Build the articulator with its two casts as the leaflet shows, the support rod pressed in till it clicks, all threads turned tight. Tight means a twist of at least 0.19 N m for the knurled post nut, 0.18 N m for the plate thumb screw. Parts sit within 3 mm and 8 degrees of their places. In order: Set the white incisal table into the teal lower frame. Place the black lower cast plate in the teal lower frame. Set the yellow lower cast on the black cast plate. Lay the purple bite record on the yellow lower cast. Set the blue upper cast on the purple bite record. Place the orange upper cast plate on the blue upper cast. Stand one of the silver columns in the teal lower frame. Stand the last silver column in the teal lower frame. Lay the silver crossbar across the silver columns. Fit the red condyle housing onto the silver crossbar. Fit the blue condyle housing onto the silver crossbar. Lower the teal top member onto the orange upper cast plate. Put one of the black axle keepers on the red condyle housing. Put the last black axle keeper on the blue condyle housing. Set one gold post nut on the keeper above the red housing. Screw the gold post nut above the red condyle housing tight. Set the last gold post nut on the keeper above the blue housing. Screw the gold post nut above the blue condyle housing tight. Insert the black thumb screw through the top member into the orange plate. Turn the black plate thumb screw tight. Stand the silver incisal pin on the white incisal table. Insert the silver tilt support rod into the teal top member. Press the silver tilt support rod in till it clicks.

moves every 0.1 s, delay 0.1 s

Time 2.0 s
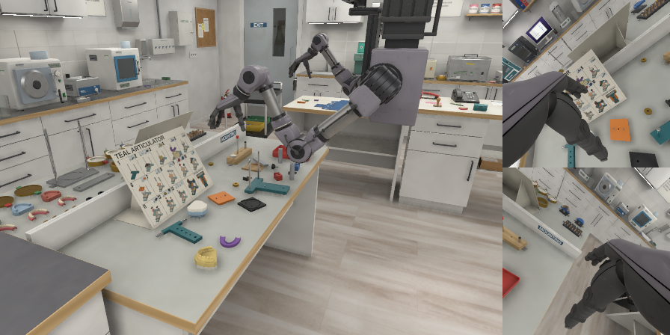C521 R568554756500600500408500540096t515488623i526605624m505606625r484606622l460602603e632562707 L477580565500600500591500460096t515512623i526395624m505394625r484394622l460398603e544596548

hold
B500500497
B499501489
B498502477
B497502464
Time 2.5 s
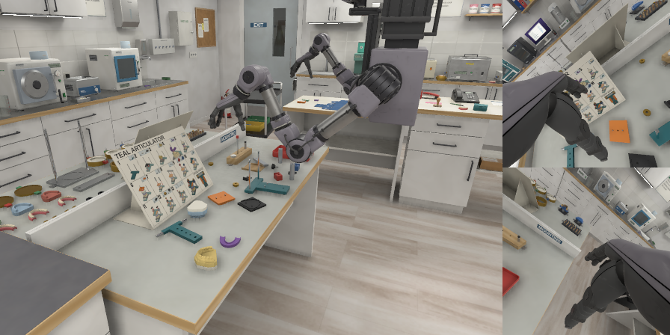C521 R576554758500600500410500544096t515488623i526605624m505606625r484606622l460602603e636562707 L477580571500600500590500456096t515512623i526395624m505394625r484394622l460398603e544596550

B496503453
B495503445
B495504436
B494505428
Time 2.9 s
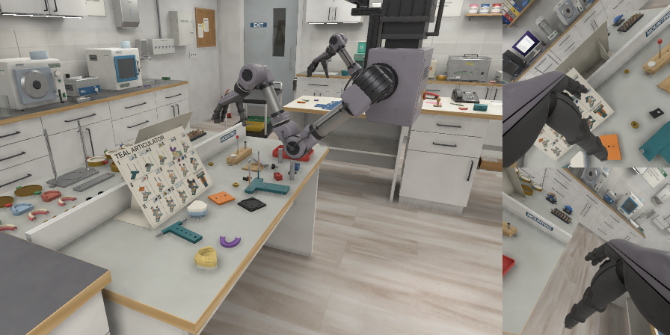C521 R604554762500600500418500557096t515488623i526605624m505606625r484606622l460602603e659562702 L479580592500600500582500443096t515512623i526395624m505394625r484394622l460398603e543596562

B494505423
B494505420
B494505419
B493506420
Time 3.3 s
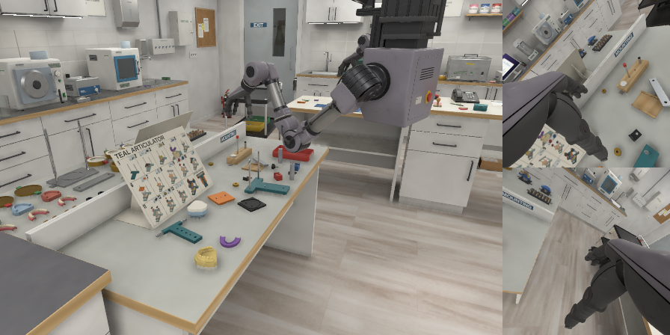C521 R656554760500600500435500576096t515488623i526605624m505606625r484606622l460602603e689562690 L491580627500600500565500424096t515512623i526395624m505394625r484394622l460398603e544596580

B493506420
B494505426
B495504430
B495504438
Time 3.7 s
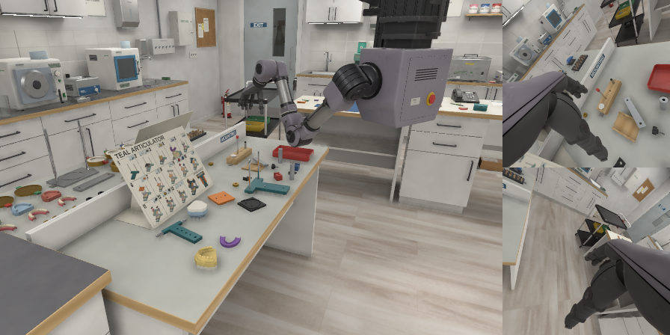C521 R697554747500600500453500588096t515488623i526605624m505606625r484606622l460602603e716562671 L508580653500600500547500412096t515512623i526395624m505394625r484394622l460398603e550596596

B496503448
B497503458
B497502468
B498501479
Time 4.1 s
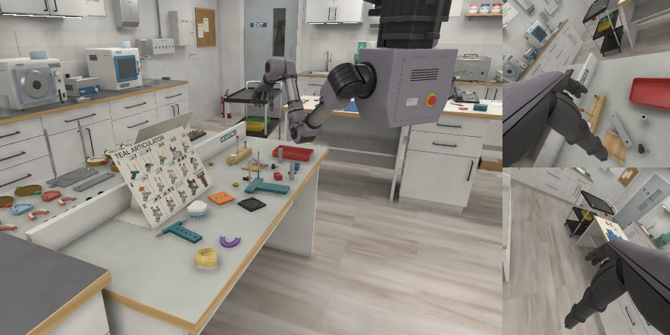C521 R716554738500600500462500593096t515488623i526605624m505606625r484606622l460602603e729562658 L518580664500600500537500407096t515512623i526395624m505394625r484394622l460398603e555596605

hold
hold
hold
hold
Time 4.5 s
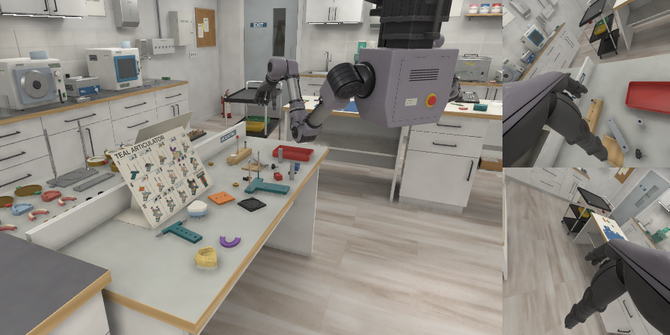C521 R719554736500600500464500593096t515488623i526605624m505606625r484606622l460602603e730562656 L519580666500600500536500407096t515512623i526395624m505394625r484394622l460398603e555596606

hold
L491504494501500501500
L481508487503500501500
L471513476504501502500
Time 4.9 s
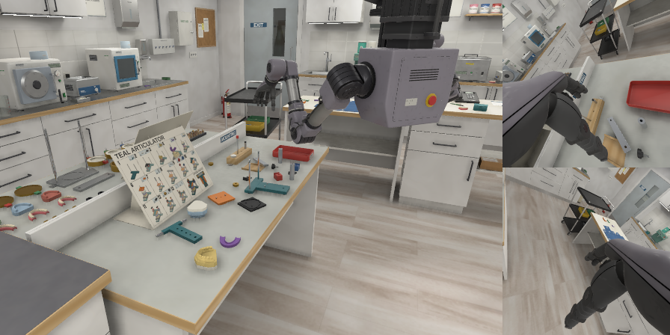C521 R719554736500600500464500593096t515488623i526605624m505606625r484606622l460602603e730562656 L516581663499600502536502407096t515512623i526395624m505394625r484394622l460398603e551598601

L467514469504502502500
L474513461502505501500
L483511455500508500500
L496515457497510499500
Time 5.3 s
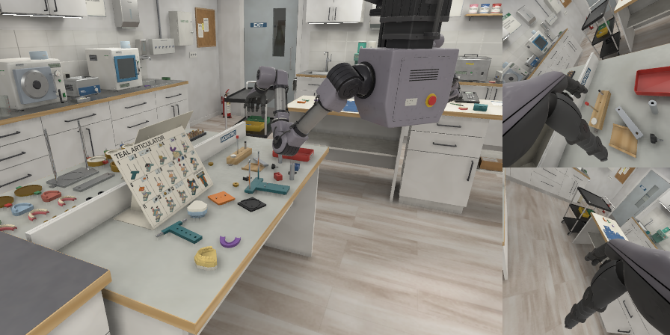C521 R719554736500600500464500593096t515488623i526605624m505606625r484606622l460602603e730562656 L505587645497600504528505404096t515512623i526395624m505394625r484394622l460398603e527601570

L507521464495510497500
L510524477496507497500
L505524489
L502518498
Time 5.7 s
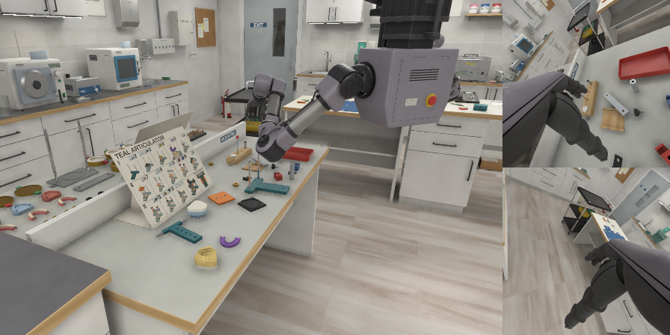C521 R719554736500600500464500593096t515488623i526605624m505606625r484606622l460602603e730562656 L508597637499600500520500402096t515512623i526395624m505394625r484394622l460398603e517595547

hold
hold
hold
hold
Lm500503500
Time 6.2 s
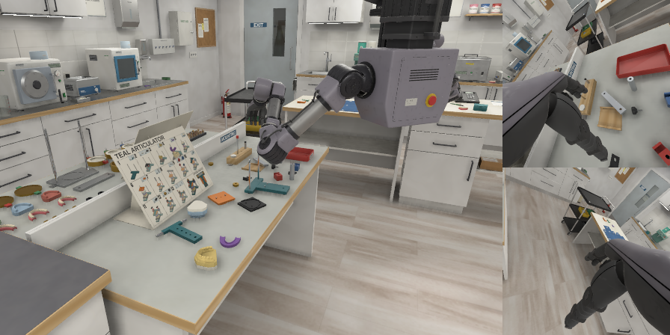C521 R719554736500600500464500593096t515488623i526605624m505606625r484606622l460602603e730562656 L508598637500600500520500402096t515512623i526395624m505394625r484394622l460398603e518596546

Lm500520498r501513501l501503502
Lm500547483r503539494l505524506
Li500501500m500556459r505561468l512555493
Lm500541454r504552451l512560464
Lm500517466r501526452l507538452
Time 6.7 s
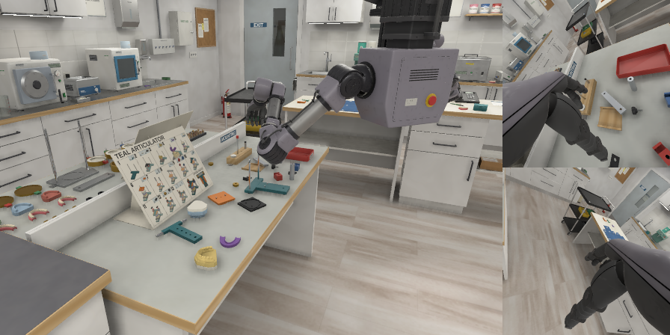C521 R719554736500600500464500593096t515488623i526605624m505606625r484606622l460602603e730562656 L508598637500600500520500402073t515512623i526396625m505453589r489454594l471452597e518596546

Ll502512466
Lr500499490l500500487
Lt500499500i500502501r500500497l500499495
L495505505500498500500t500496501i499508501
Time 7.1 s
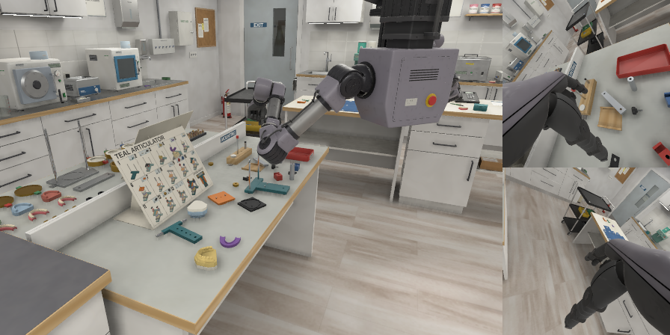C521 R719554736500600500464500593096t515488623i526605624m505606625r484606622l460602603e730562656 L508598637500600500520500402071t515512623i526396625m505457575r489459567l473463562e518596546

L488513512500494500500t500493501i499512501
L480523521500489499500t500491501i499513500
L473530529500484500500t500489501i499511495
L465540537500479500500t500489498i499510491
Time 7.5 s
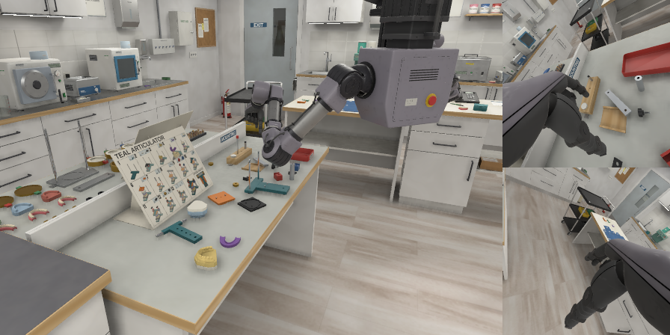C521 R719554736500600500464500593096t515488623i526605624m505606625r484606622l460602603e730562656 L501604643501600500531500405056t515504624i524409626m505457575r489460566l473462560e527604558

L459548545500475501500t500489493i499510487
L456551547500474501500t500489488i499509488
L457550547500474502500t500490486i500503493
L461548541500477502500t500493492i500499500
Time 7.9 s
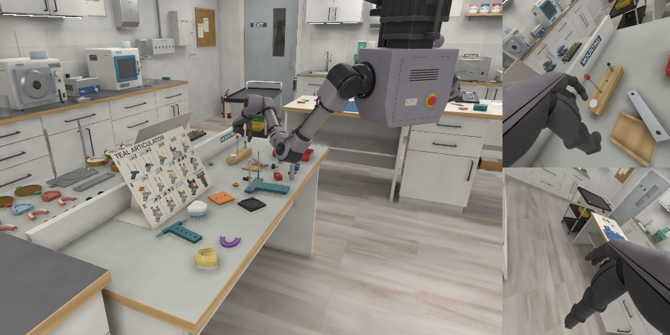C521 R719554736500600500464500593096t515488623i526605624m505606625r484606622l460602603e730562656 L482626663502600500565499424032t515487614i524424610m505457575r489460566l473462560e539605581

L470546533500482502500t500491500i499508497m500500498r500500499l500500499
L481539520500489502500t500500499i500502499m500500499r500500501l500501500
L491534510501494502500t500500499i500501500r500500501l500501500
L496521503t501489494i500508497m500500499r500500498l500500499
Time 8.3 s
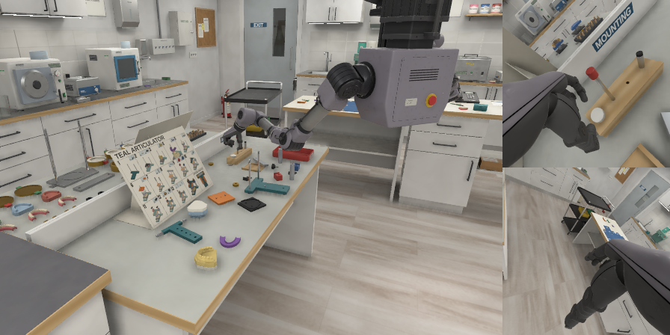C521 R719554736500600500464500593096t515488623i526605624m505606625r484606622l460602603e730562656 L473642673501600499577499436025t515482611i523427609m505457573r489460566l473463559e541599593

L499510500t500502498i500499500m500500501r500500499l500499500
Lt500500498i500500499
Lt500506501i501494502r500500501l500500501
Lt500502500
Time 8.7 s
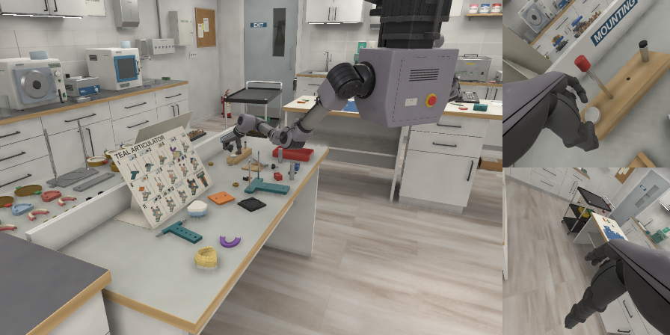C521 R719554736500600500464500593096t515488623i526605624m505606625r484606622l460602603e730562656 L473646673500600500578500437025t516481608i523427609m505457574r489460565l473462559e541599593

L499506500
L499516500i500499500
L499516500
L499508500
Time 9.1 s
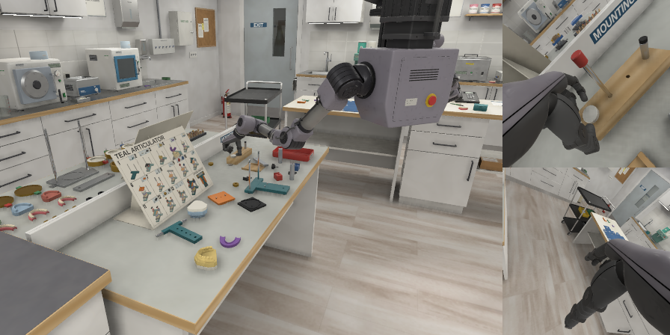C521 R719554736500600500464500593096t515488623i526605624m505606625r484606622l460602603e730562656 L473650673500600500578500437027t516482608i523425610m505457574r489460566l473462560e542599593

L499501500
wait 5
L500501499
hold
hold
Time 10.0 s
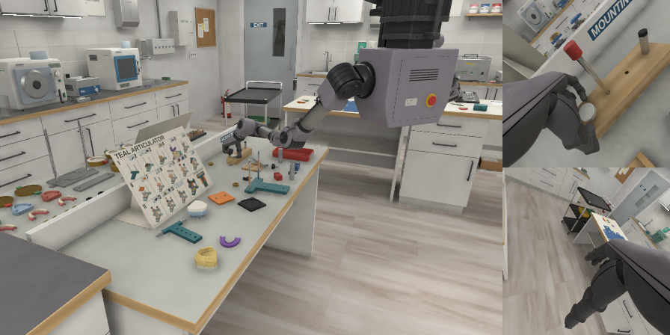C521 R719554736500600500464500593096t515488623i526605624m505606625r484606622l460602603e730562656 L472651673500600500578501437027t516482608i524425609m505457574r489460566l473462560e542599593

Lt500499500
Lt500495500i500503500
Lt500494500i500505500
L500501500
Li500505500
Li500505500
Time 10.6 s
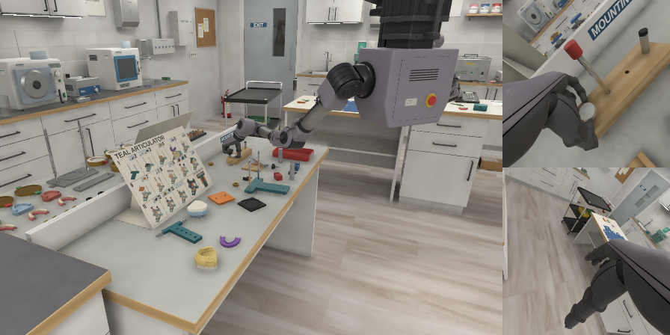C521 R719554736500600500464500593096t515488623i526605624m505606625r484606622l460602603e730562656 L472651673500600500578501437019t516477608i523429609m505457574r489460566l473462560e541599593

Lt500499500
Lt500498500i500504500
Lt500501500i500501500
Lt500498499i500503499m500500498r500500498l500500498
Lt501495499i500505498m500500497r500500497
Lm500500497l500500497
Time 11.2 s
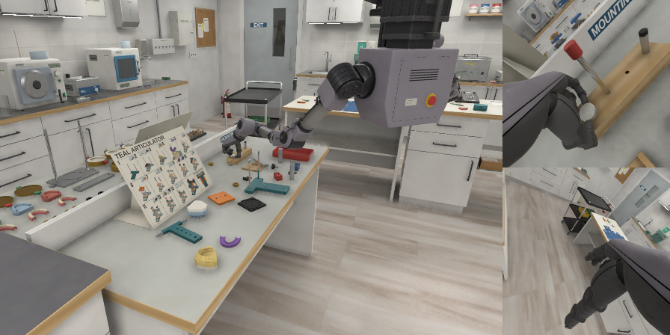C521 R719554736500600500464500593096t515488623i526605624m505606625r484606622l460602603e730562656 L472651673500600500578500437017t516476608i523433609m505457573r489460565l473462559e541599593

Lt501494499i500507498m500500497r500500497
Lt500494499m500500497r500500497l500500498
Lm500500497l500500498
Lm500500497r500500497l500500498
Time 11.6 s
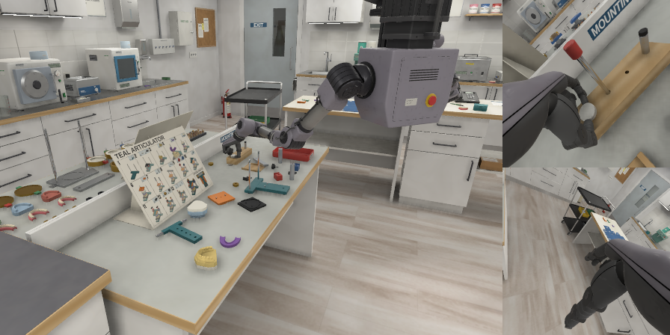C521 R719554736500600500464500593096t515488623i526605624m505606625r484606622l460602603e730562656 L472651673500600500578500437015t515475608i523434609m505457570r489460561l473462556e541599593

L500496500
L500489499m500500497r500499497l500499498
L500482500
L500479500t502496499i500504499m500500497r500499498l500499498
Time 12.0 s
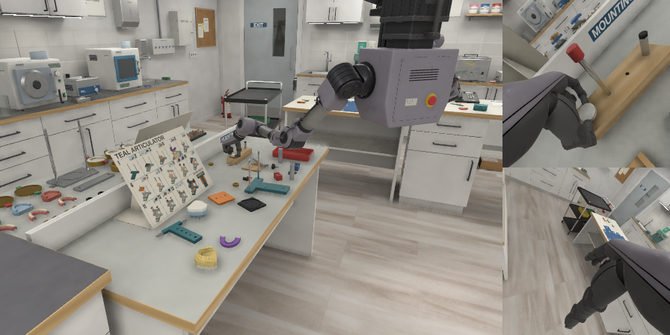C521 R719554736500600500464500593096t515488623i526605624m505606625r484606622l460602603e730562656 L472648673500600500578501437015t515475608i523434609m505457566r488459558l473462554e541599593

L500473500t502498499i500503499m500499498r500499499l500499499
L500466500m500499500r500499501
L500458500m500499502l500500501
L499452500t500498499m500500502r500500502
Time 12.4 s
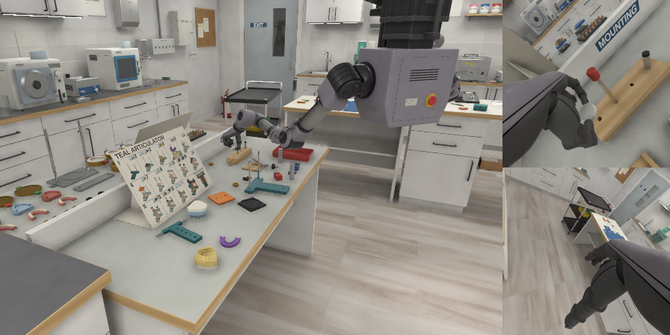C521 R719554736500600500464500593096t515488623i526605624m505606625r484606622l460602603e730562656 L472635673500600500578501437016t516476608i523433610m505456564r488458557l473461552e540598593

L499452500t500497499
L499455500i500504498
L500465501t500496499i499505498m500500499r500500499l500499499
L500475500t500498499i500503499
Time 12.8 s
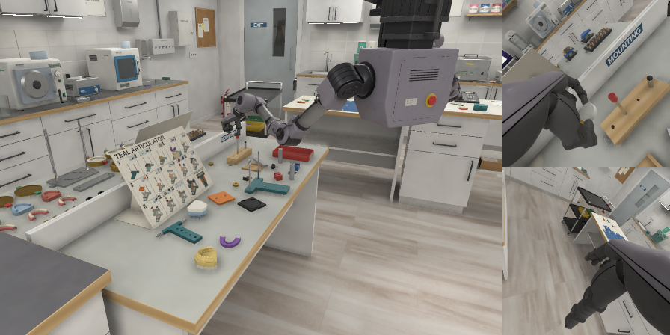C521 R719554736500600500464500593096t515488623i526605624m505606625r484606622l460602603e730562656 L472616673499600501578501437016t516475608i523433609m505456566r488458559l473461553e537594596

L500485500m500500501r500500501
Lm500500501r500500501l500500501
hold
hold
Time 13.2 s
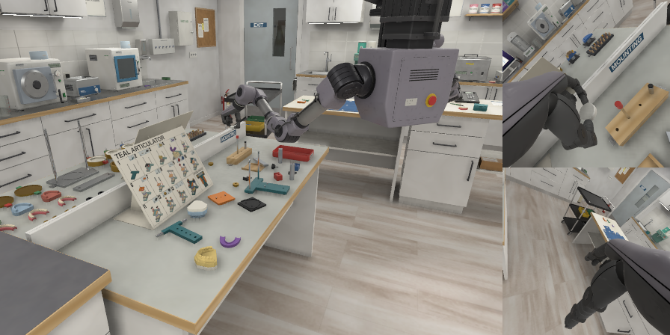C521 R719554736500600500464500593096t515488623i526605624m505606625r484606622l460602603e730562656 L472611673500600500578501437016t515475608i523433610m505456566r488458559l472460553e536593597

L500500500
B497500500
B489500500
B478500500
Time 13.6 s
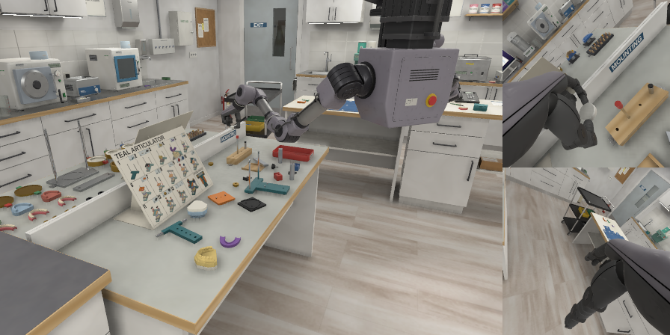C521 R720554734500600500464500593096t515488623i526605624m505606625r484606622l460602603e730562655 L473610671500600500578501437016t515475608i523433610m505456566r488458559l472460554e536593595

B466500500
B456500500
B446500499
B440500499
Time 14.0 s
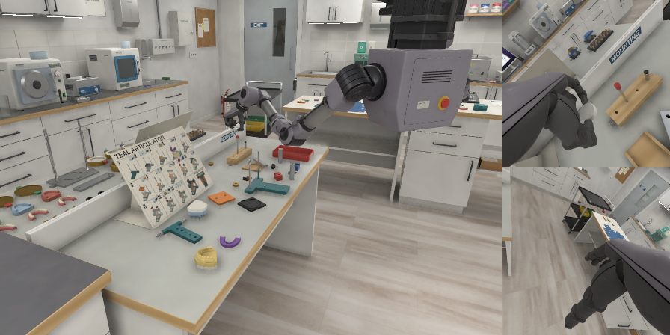C521 R726554719500600500464500593096t515488623i526605624m505606625r484606622l460602603e737562639 L479611656500600500578500437016t515475608i523433610m505456566r488458559l472460554e543593579

B435500499
B432500500
B430501500
B431501499
